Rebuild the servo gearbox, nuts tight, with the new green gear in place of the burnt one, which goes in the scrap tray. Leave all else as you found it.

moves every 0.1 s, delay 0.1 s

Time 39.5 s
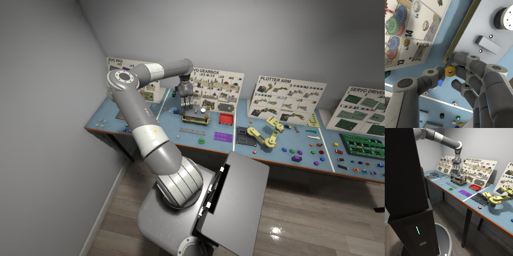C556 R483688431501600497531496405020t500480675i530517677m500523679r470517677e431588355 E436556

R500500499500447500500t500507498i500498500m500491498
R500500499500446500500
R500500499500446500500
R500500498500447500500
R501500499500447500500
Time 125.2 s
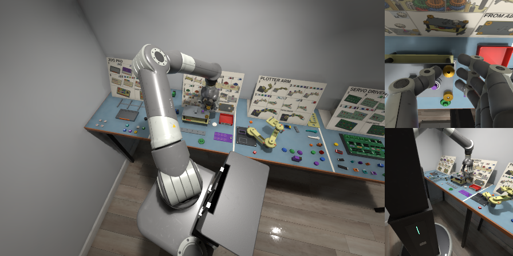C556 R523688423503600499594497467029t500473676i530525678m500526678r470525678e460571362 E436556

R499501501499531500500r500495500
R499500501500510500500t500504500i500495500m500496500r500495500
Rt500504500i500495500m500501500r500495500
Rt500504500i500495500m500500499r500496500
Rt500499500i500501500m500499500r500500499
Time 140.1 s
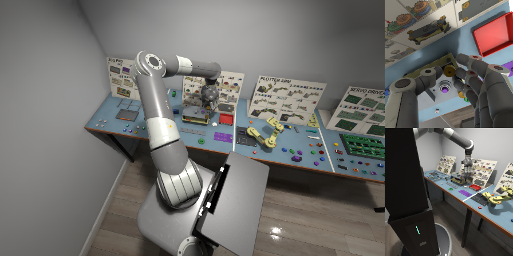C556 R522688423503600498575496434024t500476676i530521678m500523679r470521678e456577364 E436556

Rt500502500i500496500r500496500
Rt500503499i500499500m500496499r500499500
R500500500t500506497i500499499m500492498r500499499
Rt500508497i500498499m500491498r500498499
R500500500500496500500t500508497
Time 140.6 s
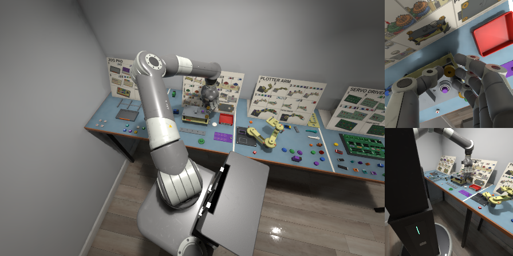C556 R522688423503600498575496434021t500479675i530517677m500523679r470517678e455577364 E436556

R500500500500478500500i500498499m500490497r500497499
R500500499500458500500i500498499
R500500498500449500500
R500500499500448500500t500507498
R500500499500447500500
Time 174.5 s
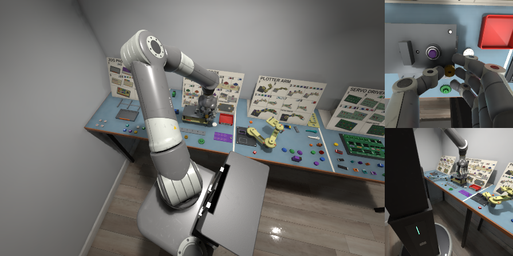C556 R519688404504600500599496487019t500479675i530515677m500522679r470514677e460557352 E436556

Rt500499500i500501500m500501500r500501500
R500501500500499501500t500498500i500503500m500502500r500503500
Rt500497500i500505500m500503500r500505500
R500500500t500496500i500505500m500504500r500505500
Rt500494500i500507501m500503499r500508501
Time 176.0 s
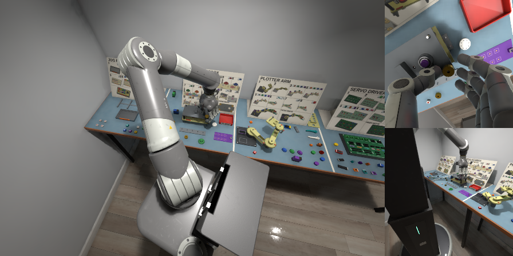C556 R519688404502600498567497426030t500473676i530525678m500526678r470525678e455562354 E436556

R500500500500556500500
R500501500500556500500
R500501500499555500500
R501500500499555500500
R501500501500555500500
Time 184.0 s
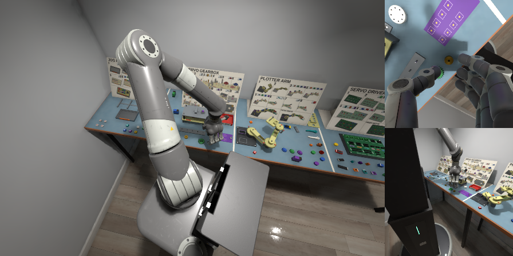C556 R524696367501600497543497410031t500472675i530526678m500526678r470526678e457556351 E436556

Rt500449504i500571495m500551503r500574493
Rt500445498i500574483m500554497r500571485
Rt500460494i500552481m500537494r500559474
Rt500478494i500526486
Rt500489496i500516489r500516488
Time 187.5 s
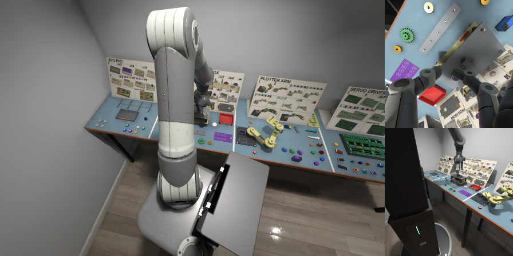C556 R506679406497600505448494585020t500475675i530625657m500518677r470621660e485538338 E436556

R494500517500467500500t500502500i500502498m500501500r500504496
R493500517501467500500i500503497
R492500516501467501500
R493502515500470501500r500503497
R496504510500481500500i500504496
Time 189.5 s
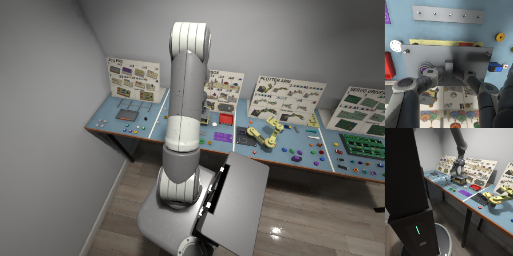C556 R501688418494600501402493519015t500480676i530621660m500518678r470620661e494548349 E436556

Rt500499500m500499500
Rt500511495i500502499m500483493r500503498
Rt500523489i500499501m500466482r500499500
R500501500t500532483i500494504m500455471r500495504
Ri500492506r500492506
R500497500i500492506r500492506
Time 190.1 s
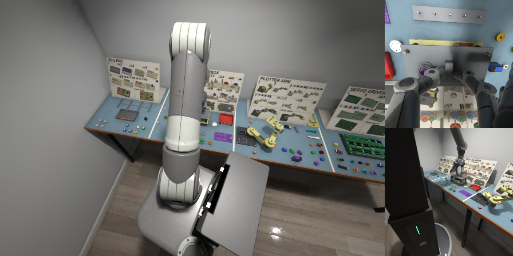C556 R501689417494600501402493519009t500483675i530618663m500515677r470618663e494548349 E436556

R500493500i500492505r500492506
R500490500i500492505r500492505
R500489499i500492505r500492505
R500490500i500492505r500493504
R500490500i500492505r500493504
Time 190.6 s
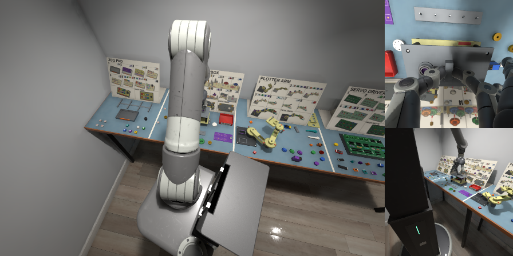C556 R501684417493600501402493519009t500483675i530606671m500515677r470606671e494547347 E436556

R500490500i500492504r500494503
R500491500
R500495500r500496502
Ri500497501r500496502
hold
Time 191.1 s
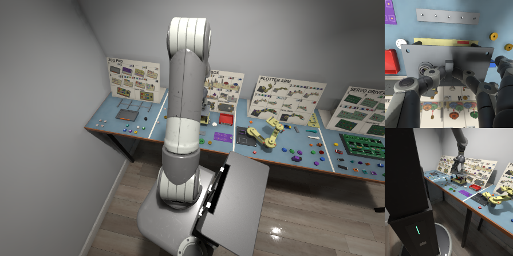C556 R501681417493600501402493519009t500483675i530597675m500515677r470598675e493545345 E436556

hold
R493496496
R485493492
R474490486
R465488481
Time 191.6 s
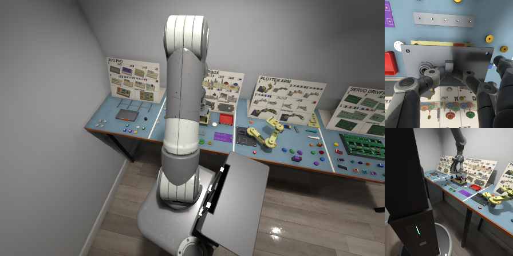C556 R497679415493600501402493519009t500483675i530595676m500515677r470596676e492543343 E436556

R460487479
R458489478500500500500
R458494478
R458498478
R458504478
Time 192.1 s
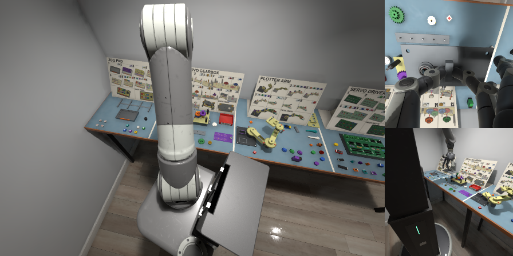C556 R474674403493600502402493519009t500483675i530595676m500515677r470596676e482535333 E436556

R459510479
R463520480
R467529482
R471535485
R475538487
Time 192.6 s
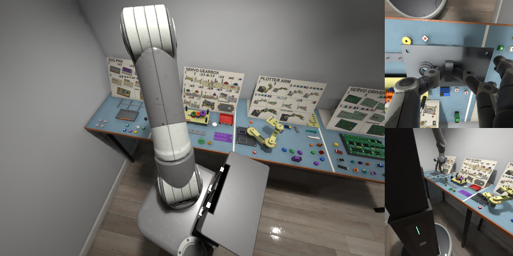C556 R454685392494600501402493519009t500483675i530595676m500515677r470596676e473536333 E436556

R477538488
R479535489
R485527492
R492518495
R497513498
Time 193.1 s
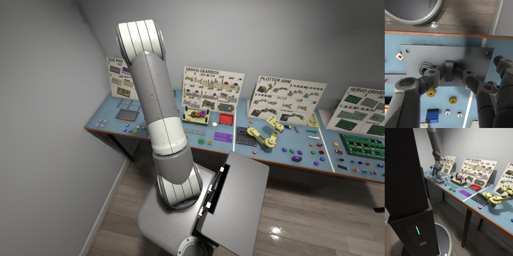C556 R443703387494600501402494519009t500483675i530595676m500515677r470596676e464546343 E436556

R499512499
R500511500
R500510500501500500500t500523489m500465481r500499500
Rt500508497m500487495
Rt500499500m500501500r500501500
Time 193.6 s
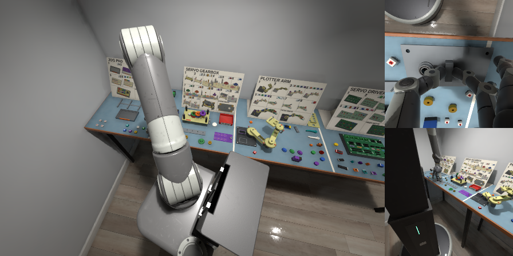C556 R443710386493600502402493519009t500483675i530595676m500515677r470595676e462550347 E436556

R500499500t500498500m500502500r500501500
Rt500498500m500502500
hold
hold
hold
R500494500
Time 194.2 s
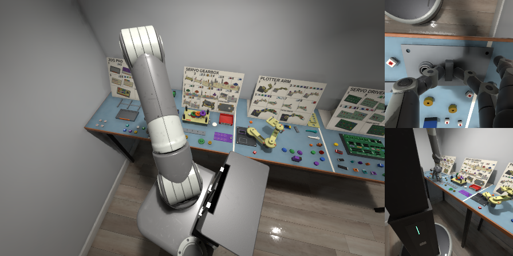C556 R443709386493600502402493519015t500480675i530595676m500518678r470596676e462550347 E436556

R500487500
R500477500
R500471499t500499500i500514493m500501500r500513493e501481479
R500475500t500498500i500517491m500502500r500517490
R500484500i500517490r500516490
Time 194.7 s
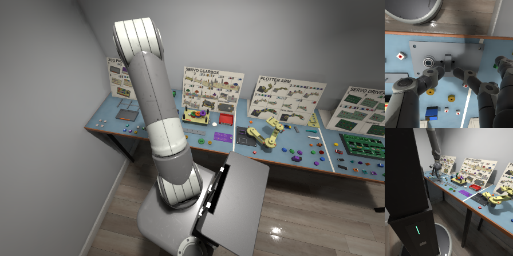C556 R443699386493600502402493519016t500479675i530601673m500519677r470602673e463544341 E436556

R500492500t500498501i500516489r500514490
Ri500514490m500501501r500513490
R500500500i500510492r500510492
Rr500506495
Ri500503497
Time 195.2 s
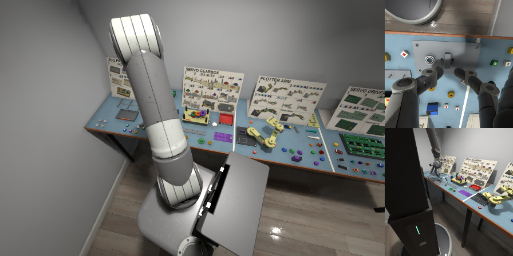C556 R443696386493600502402493519020t500477676i530622660m500521678r470622659e464541338 E436556

Ri500504496
Rt500496501m500504501
Rt500480506m500520505
Rt500460506i500505496m500545505
Rt500443501m500556500
Rt500449496i500503497m500551495
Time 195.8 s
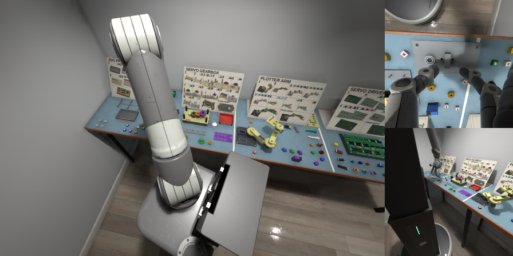C556 R443696386493600502402493519055t500461681i530622659m500540683r470624657e464541338 E436556

Rt500465494
Rt500481495m500514496
Rt500489496
Rt500494498
R503498501500506500500t500506499m500492500
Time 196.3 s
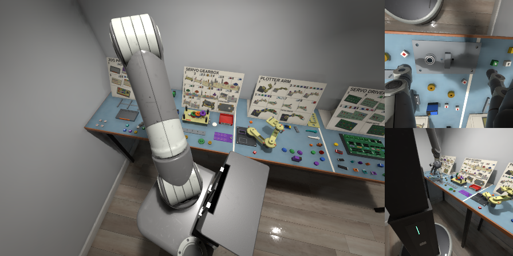C556 R443696386493600502402493519152t500409677i530625656m500590679r470624657e464541338 E436556

R507495503500516500500t500512500m500488500
R513491505500527500500t500511499m500489499
R519488506500538500500t500508498m500490499
R521486507500545500500t500507499m500489500
R521486508500546500500t500507500m500488500
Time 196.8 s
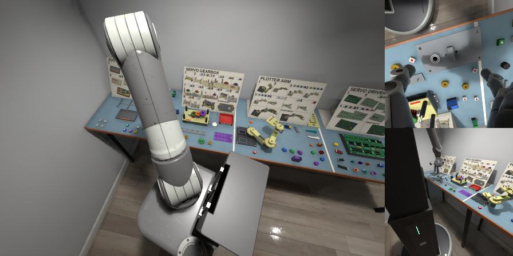C556 R448692388495600505417493556133t500420676i530625656m500576678r470624657e462539334 E436556

R521487509500546499500t500507500m500488500
R522489509499546499500t500507500m500489500
R522490509499546500500t500508500m500488500
R523491509500546500500t500508500m500488500
R523492510500546499500t500509500m500488500
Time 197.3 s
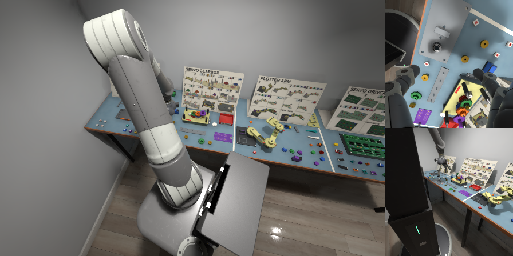C556 R461685393500600506493494600106t500430676i530625656m500559678r470624657e456538329 E436556

R523494510500546499500t500509500m500488495
R523496510500545500500t500509499m500488489
R524497510500545500500t500510499m500487483
R525498510500546500500t500510500m500489487
R525500510500546500500t500510500m500489493e481520512
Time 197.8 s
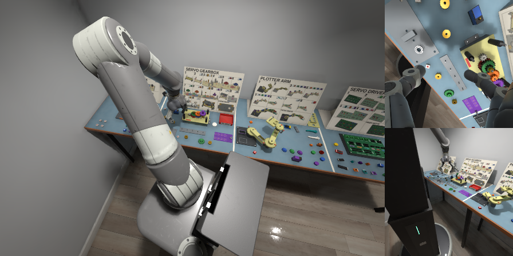C556 R474682399504600504574494567073t500442676i530625656m500538668r470624657e448542331 E436556

R525501510500546499500t500512493m500490498e482522514
R525500511500546499500t500512488m500494499e486522516
R526500510500545500500t500512484m500494499e489523518
R526500510500545500500t500512487
R526500511500546500500t500510492
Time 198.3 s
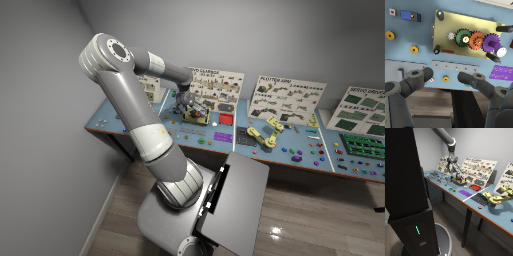C556 R488682404505600499598494483043t500460666i530625656m500526660r470624657e440554339 E436556

R526500511501546500500t500507497
R526500510501546500500t500505500
R526500509500546500500t500505501
R526501510500546500500i500499501m500499499
R525501511500546500500t500506498i500496504m500493497r500498502
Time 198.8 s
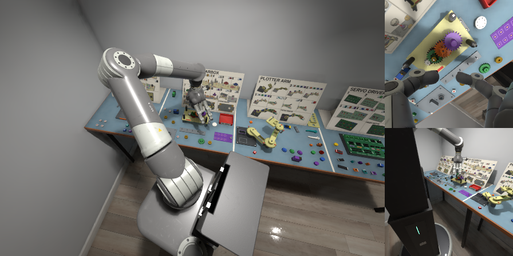C556 R502682410502600495548494412029t500471658i530625656m500523660r470624657e438569350 E436556

R523500509500540500500t500501500i500499501m500498500r500500499
R518500506501531500500t500505498i500496503m500492497r500498502
R511500504501520500500t500501501i500501499m500503502r500501498
R504500502500509500500i500504496r500504496
R501500500i500505496r500504496
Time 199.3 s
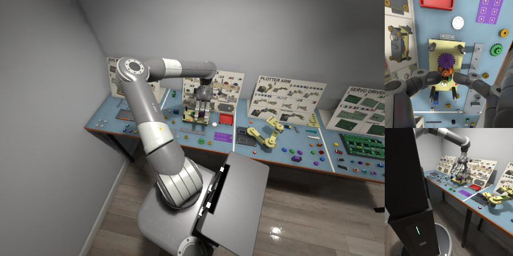C556 R512682415498600495482495402018t500476657i530619662m500517658r470621660e442580359 E436556

Ri500505496m500503501r500503497
hold
R500502500t500502500i500502498m500499500
R500506500500499499500r500503497
R500511500r500503497
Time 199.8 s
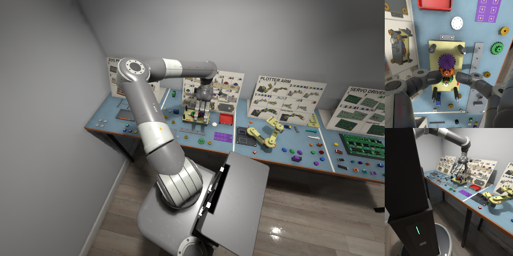C556 R513682415498600495481495402023t500476658i530623658m500522660r470620661e442580359 E436556

R500514499
R501514499r500503497
R500512500r500503497
R500507500r500503497
R500503500
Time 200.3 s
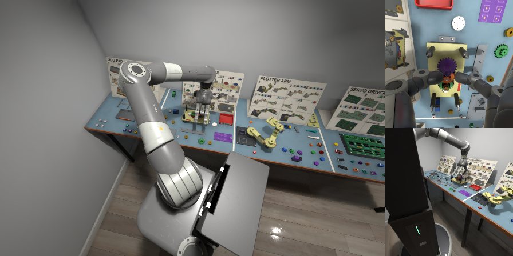C556 R513689415499600494481494402020t500477658i530623659m500521660r470617663e442584361 E436556

hold
hold
hold
Rt500505500i500502498m500495500r500509492
hold
Rm500495500
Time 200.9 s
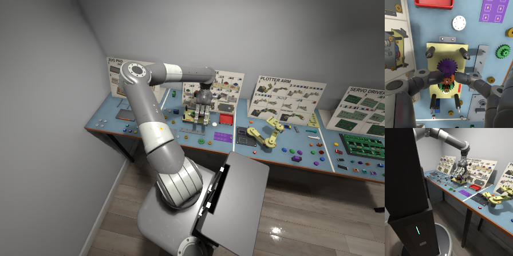C556 R513690415499600495481495402016t500479658i530622659m500519660r470618663e442585361 E436556

Rt500504500m500495500
Rt500503500m500495500
Rt500503500m500495500
Rt500504500m500495500
Rt500501498i500502498m500498498r500504497
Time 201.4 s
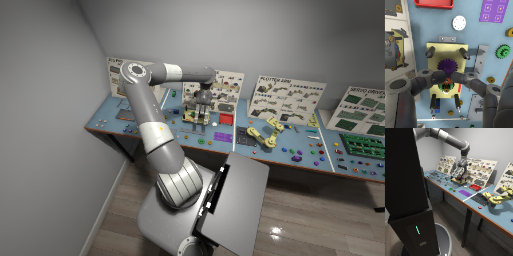C556 R513690415499600495481495402006t500483659i530622660m500513661r470620661e442585361 E436556

Rt500502497i500499501m500495496r500501499
Rt500503497i500494505m500494496r500495504
R500497500t500504498i500492507m500493497r500492506
R500492500i500491507r500492506
R500489500i500492505r500492506
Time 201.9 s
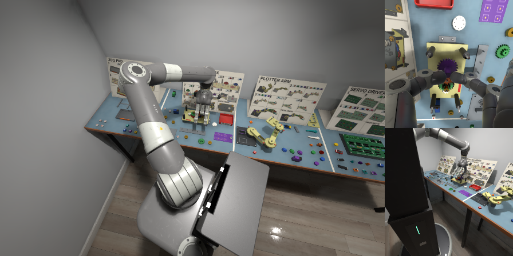C556 R513689415499600495481495402006t500483658i530616665m500513660r470616664e442584361 E436556

R500489499i500495503r500492505
R500491499i500497502r500492505
Rr500492505
Rr500492505
hold
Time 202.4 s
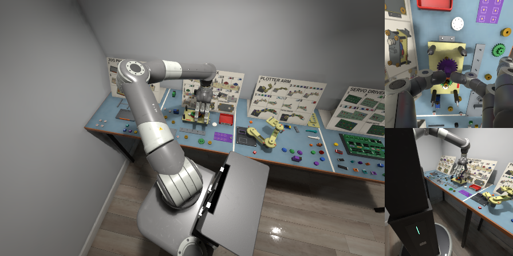C556 R513685415499600495481495402006t500483658i530605672m500513660r470605672e442582359 E436556

hold
R498496495500497501500
R495493488500494500500
R489494473501490500500
R482498458500486500500
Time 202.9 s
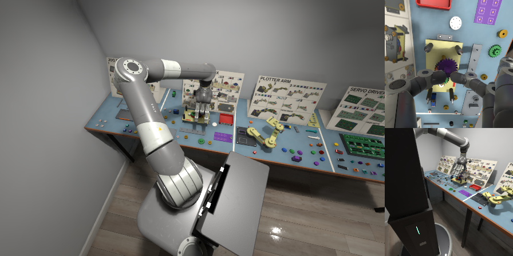C556 R511683411499600495488495401006t500483658i530605672m500513660r470600675e440579357 E436556

R479503451500483500500
R479509449500481500500
R481521453499481500500
R483532460499481500500
R487537469499483500500
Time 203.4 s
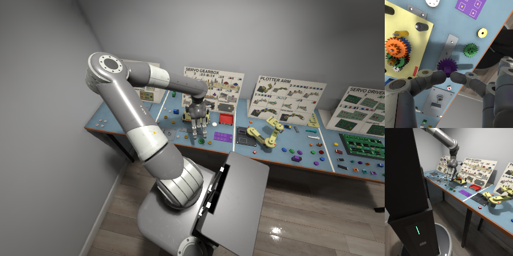C556 R501690385501600496522496403006t500483658i530605672m500513660r470600675e431567344 E436556

R490537476499486499500
R494530485500491499500
R497521493500496500500
R499515497
R500512499
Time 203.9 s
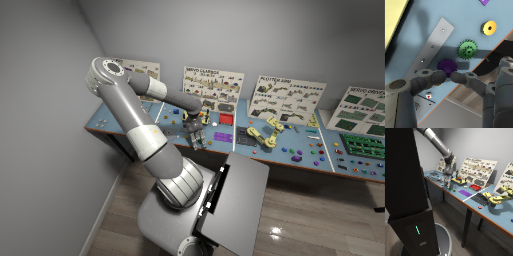C556 R497706375502600496540495408006t500483658i530605672m500513660r470600675e429572345 E436556

R500507500500500500500
hold
R500500500
hold
Rt500503498i500502499m500495497
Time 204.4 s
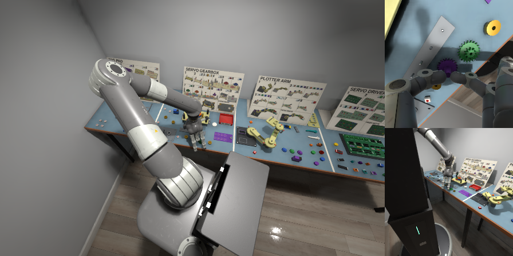C556 R497709375502600496540495408006t500483658i530605672m500512660r470600675e429574347 E436556

Rt500501499i500501500m500498499
Rt500499500m500501500
Rt500498500m500502500
Rt500496500m500504500
Rt500493500i500505497m500508500r500506497
Rt500496500i500508495r500514491
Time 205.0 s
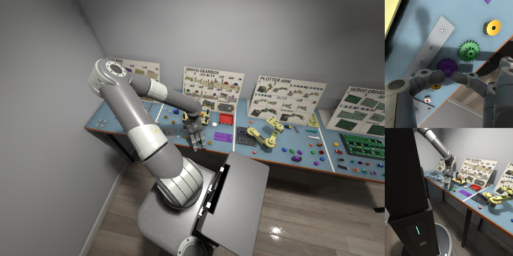C556 R497709375502600496540495408011t500481658i530605672m500515660r470600675e429574347 E436556

Ri500514490r500514491
Ri500509493r500511492
Rr500512491
R500499500i500505496r500510491
R500492501i500506495r500508493
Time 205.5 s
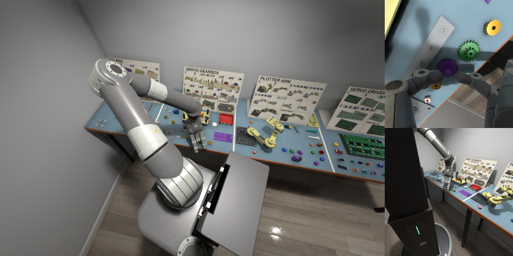C556 R497709375502600496540495408020t500477658i530615666m500521660r470619662e429574347 E436556

R501484504500502500500t500496500i500505496m500503500
R504481520500509500500t500494500i500505496m500506500r500505496
R508482539500516500500i500505496
R511483551500521500500i500505496
R512483555500523500500i500504496r500501499e509521519
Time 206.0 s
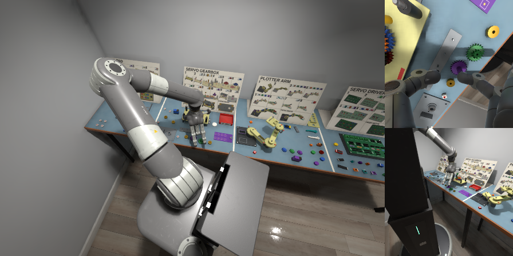C556 R499700387501600495523495403030t500472658i530621660m500526661r470624658e430573347 E436556

R512482554500523500500e511522520
R511484552500522501500
R508491542500517501500
R506498529501512500500
R503506514502506500500
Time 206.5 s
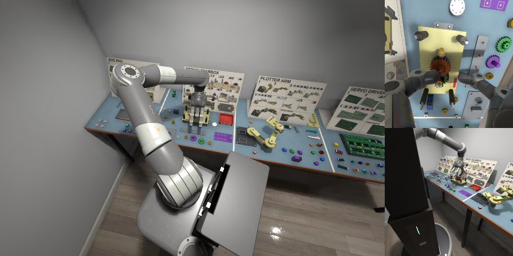C556 R504693414499600494484494401032t500471658i530624657m500527661r470625657e436584357 E436556

R501511504
R500508500501500500500
R500502500
hold
hold
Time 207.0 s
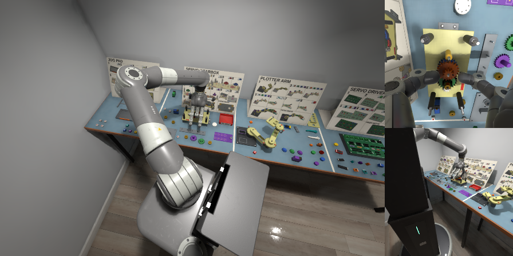C556 R505696416499600495481495402032t500471658i530625657m500527661r470625657e438588360 E436556

Rt500506500m500494500
hold
hold
Rt500504500m500494500
Rm500494500
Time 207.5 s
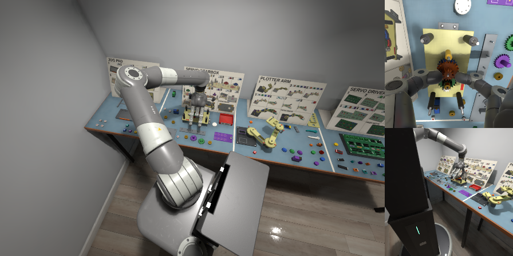C556 R505696416499600495481495402021t500476658i530625657m500521661r470625657e438588359 E436556

Rt500503500m500494500
Rt500504499m500494499
Rt500499499m500499499
Rt500501498i500498502m500496497r500498501
Rt500503497i500493506m500493496r500494505
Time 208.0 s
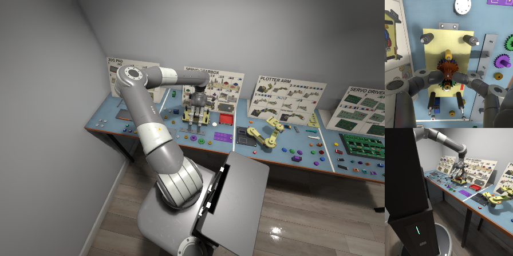C556 R505696416499600495481495402015t500478659i530625657m500516661r470624657e438588359 E436556

R500498500r500493506
R500494500t500504498i500492506m500493497r500492506
R500490500i500492506r500492506
R500488500i500492506r500492506
R500488500i500492505r500492505
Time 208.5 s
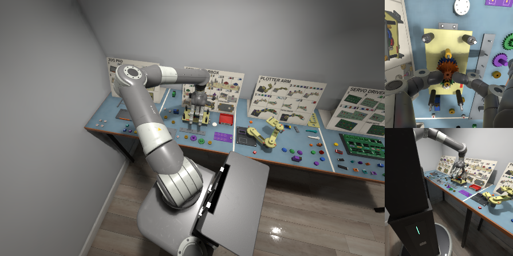C556 R505693416499600495481495402015t500478658i530614665m500516660r470614665e438586359 E436556

R500489500i500492505r500492505
R504492499i500492505r500492505
R511496497i500492505r500492505
R516499496i500492505r500492505
R518500497
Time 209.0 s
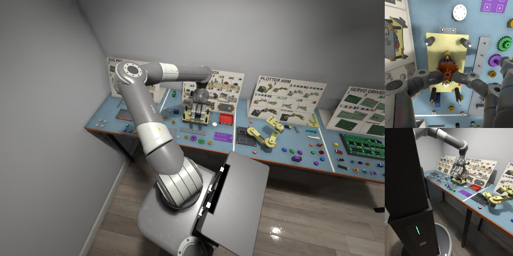C556 R508688415499600495481495402015t500478658i530602673m500516660r470602673e439583358 E436556

R514500497
hold
R501500499
hold
hold
